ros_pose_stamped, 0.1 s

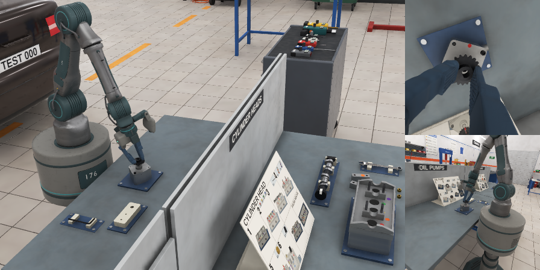R 367 112 111, 4 25 -97, 18 95 25, 24. Base. Camera 1767 -833 1076, -65 60 -46, 70 72 -4
pose: {position: {x: 0.3668, y: 0.1120, z: 0.1109}, orientation: {x: 0.091, y: 0.988, z: 0.125, w: 0.010}}
gripper: {position: 0.0238}
base: {forward: 0.0000, left: 0.0000, turn_left: 0.000}

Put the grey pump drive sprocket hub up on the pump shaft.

pose: {position: {x: 0.3668, y: 0.1125, z: 0.1108}, orientation: {x: 0.096, y: 0.987, z: 0.129, w: 0.010}}
gripper: {position: 0.0000}
base: {forward: 0.0000, left: -0.0001, turn_left: 0.000}
